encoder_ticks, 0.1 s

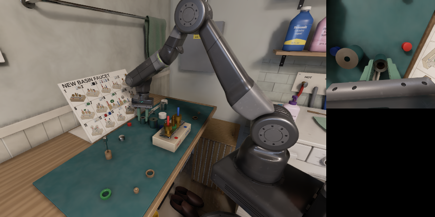R joints -27 49 74 6 57 65, 583 211 40, -4 8 -100, 66 75 3, 31. Torso joints 485. Base. Camera -89 521 441, 76 -50 -42, -55 -83 0
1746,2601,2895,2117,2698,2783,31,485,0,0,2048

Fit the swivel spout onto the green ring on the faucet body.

1728,2589,2903,2068,2699,2828,21,485,0,0,2048
